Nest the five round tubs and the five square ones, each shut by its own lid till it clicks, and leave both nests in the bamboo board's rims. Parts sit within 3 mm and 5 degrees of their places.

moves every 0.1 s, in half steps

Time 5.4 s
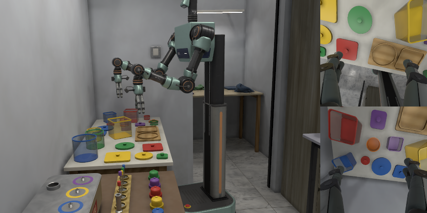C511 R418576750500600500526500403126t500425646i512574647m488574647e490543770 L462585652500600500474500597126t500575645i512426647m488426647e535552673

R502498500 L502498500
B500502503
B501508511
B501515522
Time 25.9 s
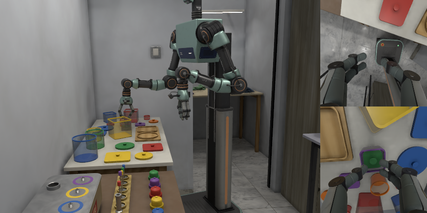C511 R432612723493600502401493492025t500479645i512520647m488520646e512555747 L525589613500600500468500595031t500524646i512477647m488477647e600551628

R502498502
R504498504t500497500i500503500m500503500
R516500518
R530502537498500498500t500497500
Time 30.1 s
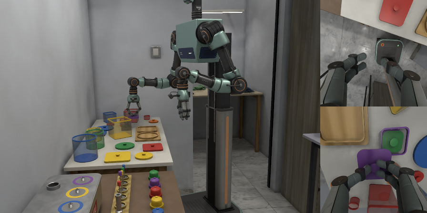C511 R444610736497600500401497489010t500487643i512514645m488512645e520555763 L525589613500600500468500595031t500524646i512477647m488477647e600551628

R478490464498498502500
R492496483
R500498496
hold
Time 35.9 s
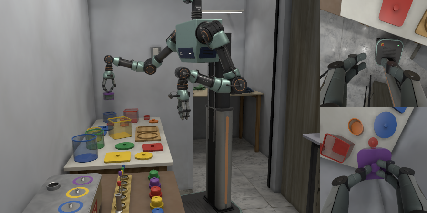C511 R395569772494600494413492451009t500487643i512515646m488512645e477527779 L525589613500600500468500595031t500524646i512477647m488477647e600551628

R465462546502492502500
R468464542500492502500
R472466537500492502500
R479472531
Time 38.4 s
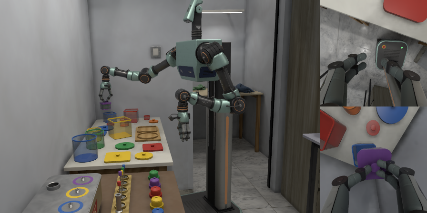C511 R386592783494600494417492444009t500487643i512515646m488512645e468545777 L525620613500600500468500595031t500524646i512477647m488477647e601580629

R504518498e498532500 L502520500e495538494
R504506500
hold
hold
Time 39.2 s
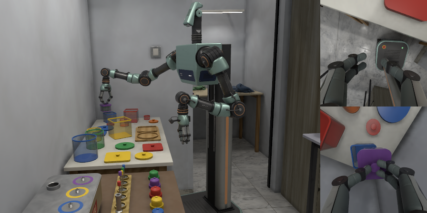C511 R386595783494600494417492444009t500487643i512515646m488512645e468549778 L525623613500600500468500595031t500524646i512477647m488477647e600585628

R519500510502500500500
R526508515502498498500
R528518517502498496500
R521532512
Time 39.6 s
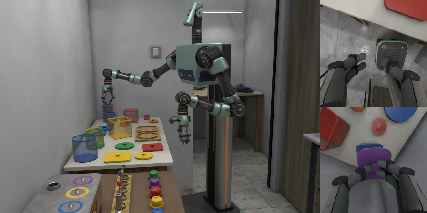C511 R391597786496600495418494443009t500487643i512515646m488512645e471552781 L525623613500600500468500595031t500524646i512477647m488477647e600585628

R511544505
R506550501
R504548500
R504540498
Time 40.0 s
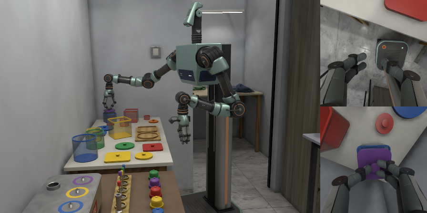C511 R392608787497600495418494443009t500487643i512515646m488512645e473555781 L525623613500600500468500595031t500524646i512477647m488477647e600585628

R502528498
R502524500
R502522500
R502520500
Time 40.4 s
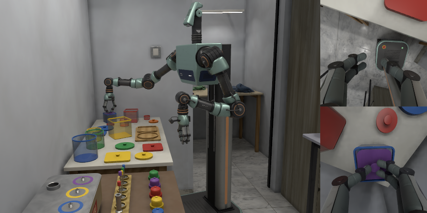C511 R392614787496600495418494443009t500487643i512515646m488512645e473556779 L525623613500600500468500595031t500524646i512477647m488477647e600585628

R502518498
R502508498
hold
hold
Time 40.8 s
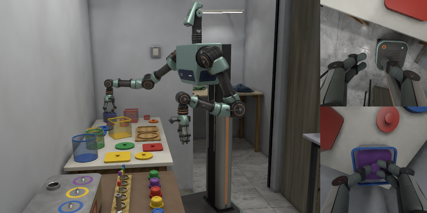C511 R392617787496600495418494443010t500487643i512515646m488513645e473556779 L525623613500600500468500595031t500524646i512477647m488477647e600585628

Rt500520490i500482492m500485493
R504498500t500507497i500494498m500495498
R504496500t500499500i500501500m500501500
Rt500498500i500502500m500502500
R502494500t500497500i500503500m500502500
R502490500m500502500
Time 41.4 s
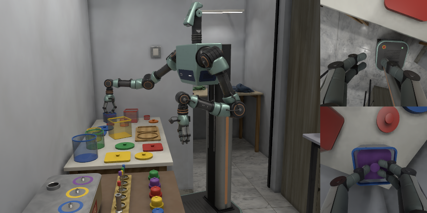C511 R392617787496600495418494443016t500484644i512518646m488515645e473556779 L525623613500600500468500595031t500524646i512477647m488477647e600585628

R502476498t500498500i500502500m500502500
R503464492502502500500t500498500i500502500m500503500
R507460475502508500500t500497501i500502500m500504501
R511466454502512498500t500496501m500504501
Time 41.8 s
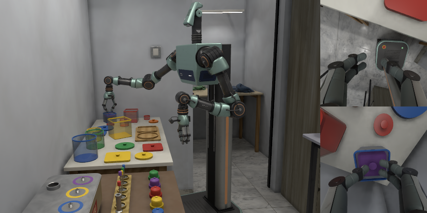C511 R393610783496600496416495447022t500481644i512520646m488519646e474557780 L525623613500600500468500595031t500524646i512477647m488477647e600585628

R516482432502514498500t500497502
R518498413502518498500t500497501
R518518413504518496500i500501500
R516534424504518496500
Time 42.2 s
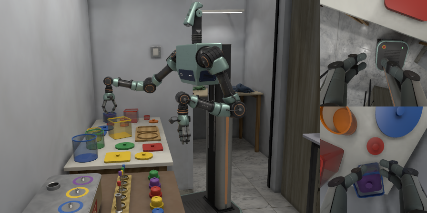C511 R396612766499600499409499458026t500478645i512521646m488521646e475563772 L525623613500600500468500595031t500524646i512477647m488477647e600585628

R512556442502518498500m500501500
R510570463502516498500
R506564483
R503548494
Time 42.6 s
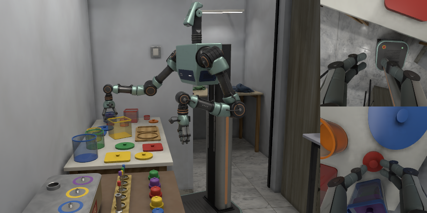C511 R397626759500600500406500466027t500477645i512522646m488521646e476567765 L525623613500600500468500595031t500524646i512477647m488477647e600585628

R502534500500500502500
R502520500
R502510500
hold
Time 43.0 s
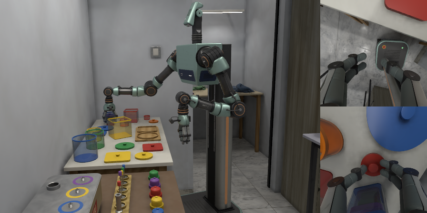C511 R397629759499600500406500466027t500477645i512522646m488521646e477568763 L525623613500600500468500595031t500524646i512477647m488477647e600585628

hold
Ri500500501
Rt500503501i500497501m500497501
Rt500511500i500490500m500490500
Rt500508497i500494498m500494498
Rt500521491i500485494m500485494
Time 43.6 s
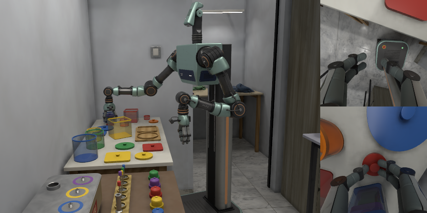C511 R397629759500600500406500466016t500483645i512516646m488516646e476568763 L525623613500600500468500595031t500524646i512477647m488477647e600585628

Rt500528485i500478490m500478490
Rt500528485i500478490m500478490
Rt500526486i500478491m500480491
Rm500480491
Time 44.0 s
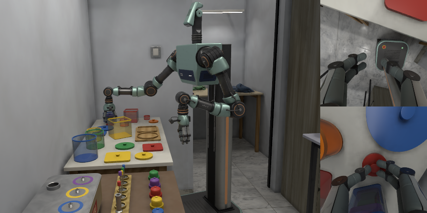C511 R397629758499600500406499466010t500487643i512514645m488513645e477568763 L525623613500600500468500595031t500524646i512477647m488477647e600585628

hold
R504504502i500478490
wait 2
R504492500500500500500
R504478500498500502500
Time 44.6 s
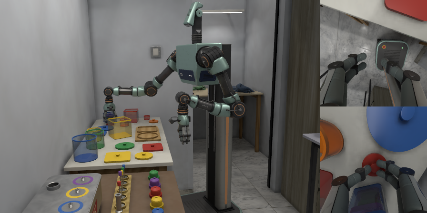C511 R397628758499600500406499466010t500487643i512514645m488513645e477568764 L525623613500600500468500595031t500524646i512477647m488477647e600585628

R502470502498500504500
R502472502498500504500
R502482500
hold
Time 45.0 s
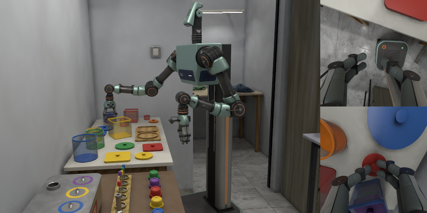C511 R397624759497600499406497466010t500487643i512514645m488513645e478568766 L525623613500600500468500595031t500524646i512477647m488477647e600585628

hold
R502498500
hold
R504492502 L502494500
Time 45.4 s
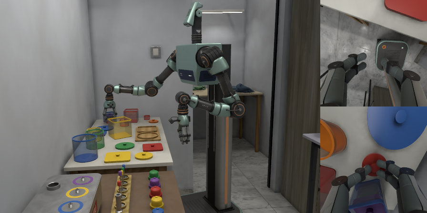C511 R397624759497600499406497466010t500487643i512514645m488513645e478568766 L525623613500600500468500595031t500524646i512477647m488477647e600585628

R504480500e500484500 L502482500e498484500
R502468500e500468498 L502470500e498470502
R500460500e500460498 L502462500e498462500
R502452500e498458500 L502452500e498460496
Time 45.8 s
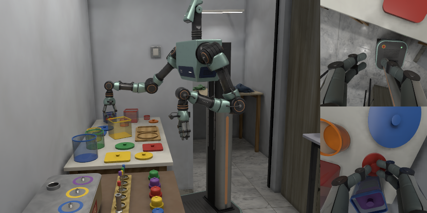C511 R397617759497600499406497466010t500487643i512514645m488513645e478563766 L525615613500600500468500595031t500524646i512477647m488477647e600579628

R502444500e498456500 L502446500e495460494
R502450500e500458500 L502452500e498460496
R502456500e500460500 L502458500e498460498
R504462500e500462498 L502464500e498462502
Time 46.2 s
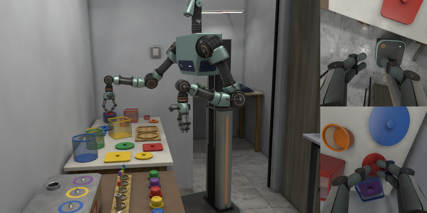C511 R397606759497600499406497466010t500487643i512514645m488513645e478554767 L525605613500600500468500595031t500524646i512477647m488477647e600570627

R502460500e500462498 L502462500e498462500
R502462500e500462498 L502462500e498462500
R502460500e500462498 L502460500e498462500
R502460498e500460498 L502460500e498460500
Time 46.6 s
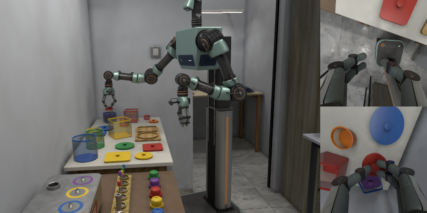C511 R397599759497600499406497466010t500487643i512514645m488513645e478545767 L525598613500600500468500595031t500524646i512477647m488477647e600562627

R502460500e500460498 L502462500e498460500
R504456500e500460500 L502460500e498460500
R502458500e500460500 L502460500e498460500
R502458500e500460498 L502460500e498460500
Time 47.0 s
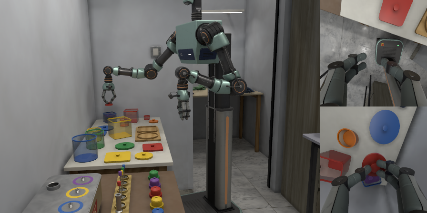C511 R397590759497600499406497466010t500487643i512514645m488513645e478536767 L525589613500600500468500595031t500524646i512477647m488477647e600553627

R502458500e500460498 L502460500e498460500
R502456500e500460500 L502458500e498460500
R502460500e500460498 L502462500e500460500
R504468500e500460496 L502468500e500460504
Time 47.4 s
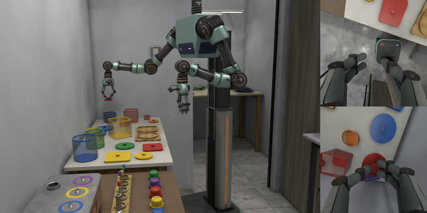C511 R397581759497600499406497466010t500487643i512514645m488513645e478527767 L525580613500600500468500595031t500524646i512477647m488477647e600544627

R504480500e502472496 L504482500e500470504
L504492500e500486502
hold
hold
Rt500525487i500477489
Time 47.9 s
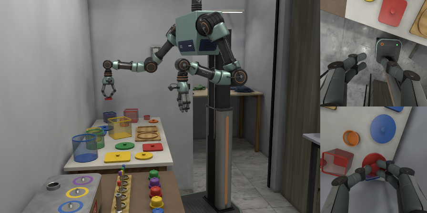C511 R397579759497600499406497466010t500487643i512514645m488513645e479524766 L525578613500600500468500595031t500524646i512477647m488477647e600540628

hold
R502496500 B500501498
B503507488
B509516471
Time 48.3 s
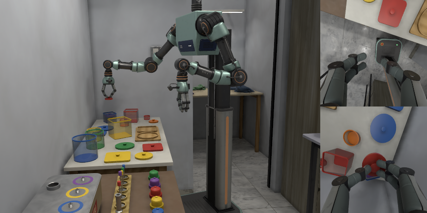C511 R398579760497600499405497468010t500487644i512514645m488513645e479524766 L524578613500600500469500595031t500524646i512477647m488477647e599540626

B514525455
B517531445
B519533441
B517530445
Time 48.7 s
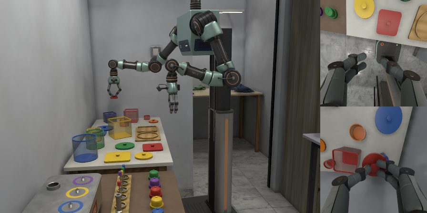C511 R407579771497600500401497483010t500487644i512514645m488513645e488524765 L508578606500600500485500599031t500524646i512477647m488477647e585540607

B513522459
B507512476
hold
hold
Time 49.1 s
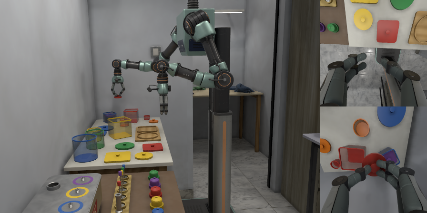C511 R412579776497600500400497492010t500487644i512514645m488513645e494524764 L498578603500600500493500600031t500524646i512477647m488477647e576540600

hold
hold
hold
hold
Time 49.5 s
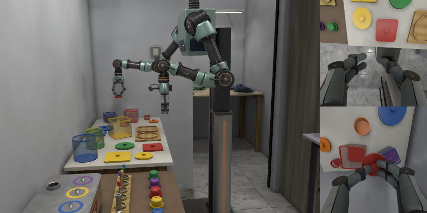C511 R413579778497600500400497491010t500487644i512514645m488513645e493524764 L500578605500600500493500600031t500524646i512477647m488477647e576540600

hold
hold
hold
hold
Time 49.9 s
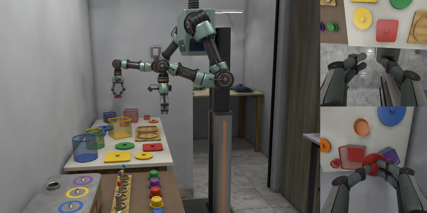C511 R413579777497600500400497491010t500487644i512514645m488513645e493524764 L499578604500600500493500600031t500524646i512477647m488477647e576540600

R521506508500504500500
R540516520500510500500
R562528533500518500500
R579534543500522500500
